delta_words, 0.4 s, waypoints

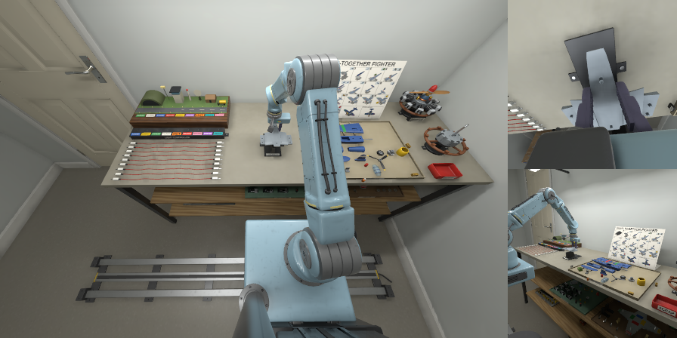R 94 622 628, 0 100 0, 100 0 0, 31. Base. Camera 722, 0 85 53, 100 0 0

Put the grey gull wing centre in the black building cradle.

R left 10 down 10 near 4 tipaway 0 close 31
